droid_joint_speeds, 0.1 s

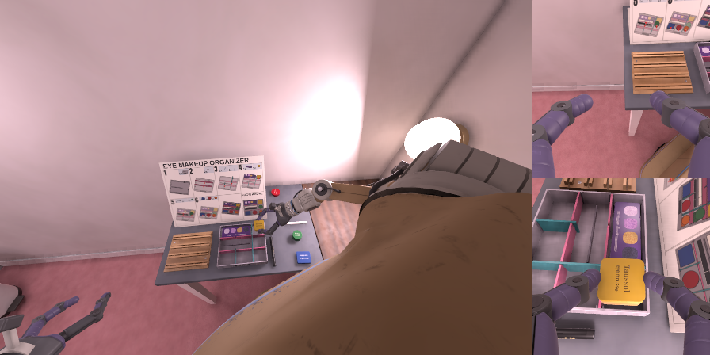R joints 0 44 -28 80 -36 6 108, 349 -264 72, 44 63 -64, 82 -57 0, 37, tips 0 -26 146, 0 27 146. L joints 9 57 -32 129 -34 -35 158, 390 215 260, 62 -44 -64, -58 -82 0, 52, tips 0 34 146, 0 -34 146. Torso joints 666. Base. Head -41 48. Camera 73 -52 754, 50 -44 -74, -66 -75 0

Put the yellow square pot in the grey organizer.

[0.03, -0.02, -0.01, -0.01, -0.01, -0.02, 0.01, 0.83, 0.000, 0.000, 0.000, 0.000, 0.000, 0.000, 0.00, 0.00, 0.00, 0.00, 0.00, 0.00, 0.00, 0.59, 0.000, 0.000, 0.000, 0.000, 0.000, 0.000, 0.000, 0.000, 0.000, 0.00, 0.00, 0.00]
